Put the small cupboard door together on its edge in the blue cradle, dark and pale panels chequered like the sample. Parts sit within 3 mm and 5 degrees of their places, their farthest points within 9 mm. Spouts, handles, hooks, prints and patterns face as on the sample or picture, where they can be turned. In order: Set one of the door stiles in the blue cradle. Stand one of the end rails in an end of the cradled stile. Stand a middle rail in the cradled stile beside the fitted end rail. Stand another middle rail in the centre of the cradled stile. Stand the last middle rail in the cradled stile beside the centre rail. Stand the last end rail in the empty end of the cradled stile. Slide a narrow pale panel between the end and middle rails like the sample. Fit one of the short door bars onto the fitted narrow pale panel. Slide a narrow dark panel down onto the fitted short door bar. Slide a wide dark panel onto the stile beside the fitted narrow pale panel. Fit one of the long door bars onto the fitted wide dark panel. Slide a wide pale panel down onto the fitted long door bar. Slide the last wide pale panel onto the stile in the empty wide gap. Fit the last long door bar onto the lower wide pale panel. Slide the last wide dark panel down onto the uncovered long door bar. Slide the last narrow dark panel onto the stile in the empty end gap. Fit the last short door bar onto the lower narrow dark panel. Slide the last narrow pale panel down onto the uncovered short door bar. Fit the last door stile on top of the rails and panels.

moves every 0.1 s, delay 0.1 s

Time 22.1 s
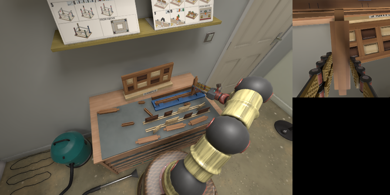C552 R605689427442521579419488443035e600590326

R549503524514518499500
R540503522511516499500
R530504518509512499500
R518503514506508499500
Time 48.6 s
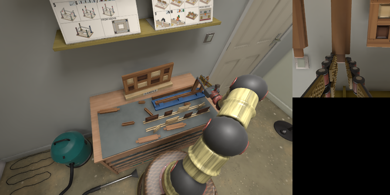C552 R609676435470499595405504470017e595587329

hold
R496520497495500501500
R497515498497500500500
R497508499498500499500
R498503500499501498500
R498502500
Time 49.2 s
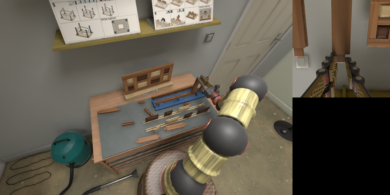C552 R608675434470498595405505470017e595587327

hold
R499502497500500499500
hold
hold
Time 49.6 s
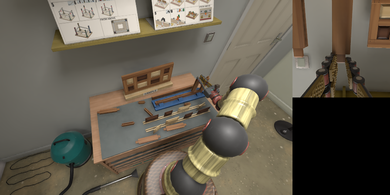C552 R608676434470499596405506471017e594586326

R499502498499500500515
hold
hold
R499502497500500499500
hold
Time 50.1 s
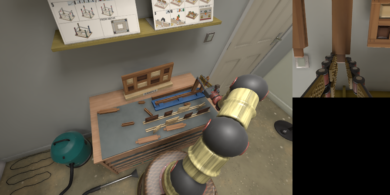C552 R608676433470499595405506470019e594587326

R499502498
hold
hold
R500501497
R501501493
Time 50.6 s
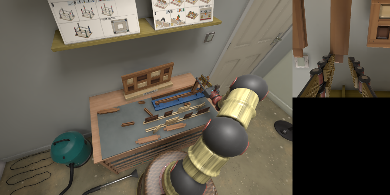C552 R608676433470498595405506470032e594587326

R503500488
R505499482499498499500
R506497477498495498500
R507495474498491496500
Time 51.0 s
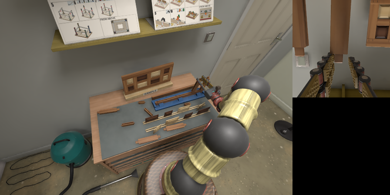C552 R609676428468499595405506468032e596586322

R507493474498488495500
R505493478497484493500
R502492484496481492500
R501490490495480491500
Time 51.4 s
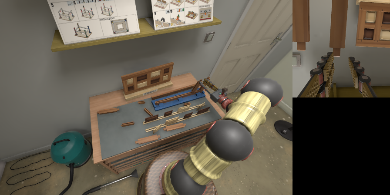C552 R611674420455504589412511454033e600584318

R499490494494480490500
R498489498494480488500
R497489502494481488500
R497488505494481487500
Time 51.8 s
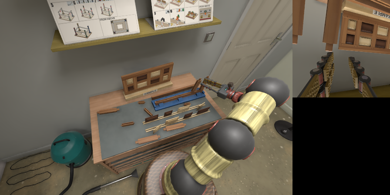C552 R611671418433518572430518431033e603583318

R496489507494482486500
R495490508494483486500
R495491507494484485500
R496491508494485484500
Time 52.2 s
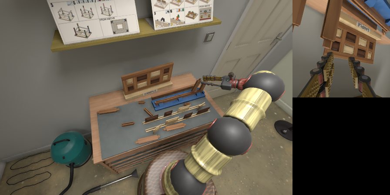C552 R610667421422537550455522414033e602582323

R496491509495485483500
R495492509495486483500
R495492509495487482500
R496492509495488481500
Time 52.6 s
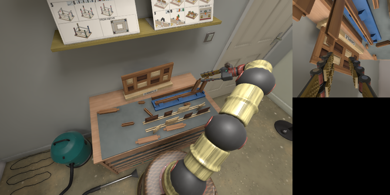C552 R608665425425559529480522405033e597582330

R496493510495488481500
R496495510496489481500
R496497511496490480500
R497499510497491479500
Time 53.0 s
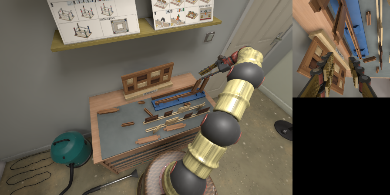C552 R607663430442581511505517402033e589580337

R497500510498491478500
R497503508498492478500
R497505507499493478500
R499508505499493479500
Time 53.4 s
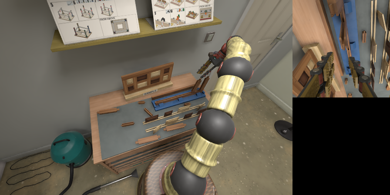C552 R606664434469595502521509403033e579577340

R499509503500494480500
R500509501500495483500
R500507499501497486500
R500505498501498491500
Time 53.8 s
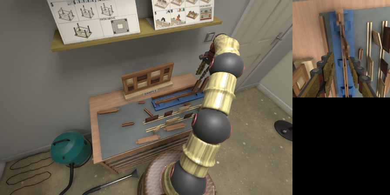C552 R606668436492600500530503405033e572574340

R499502499501499494500
R500500499500499497500
hold
hold
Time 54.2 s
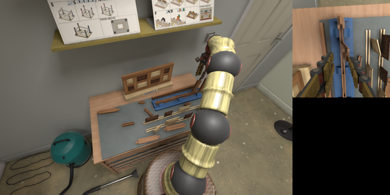C552 R606670436502600501532500405033e569573340

hold
hold
hold
R499498497
hold
